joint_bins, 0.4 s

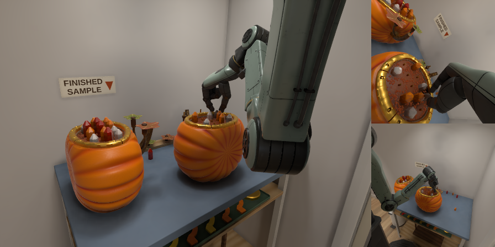R joints 55 0 131 30 -98 -62, 402 -287 232, 10 -30 -95, 97 24 2, 6, tips 18 39 149, 21 73 150, 8 54 76, -13 51 68. Torso joints 750. Base. Camera -13 336 414, 64 -70 -31, -74 -68 2

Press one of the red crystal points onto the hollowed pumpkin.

82 136 143 88 125 190 21 129 126 128 128 130 128 128 127 134 128 125 135 128 128 128 128
